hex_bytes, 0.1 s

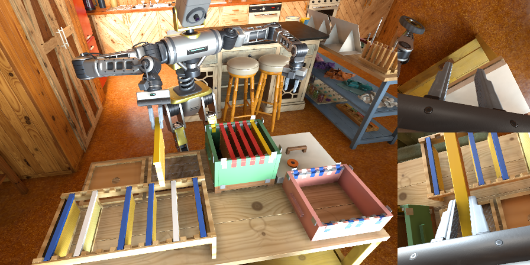R -165 457 630, 7 84 -54, -99 0 -13, 18. L 479 580 1103, 1 100 1, 78 0 -62, 36. Base. Camera 821, -2 62 79, 100 4 0

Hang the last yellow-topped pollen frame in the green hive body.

78F6FA798800800800FFF800800800800800800AC4800800800
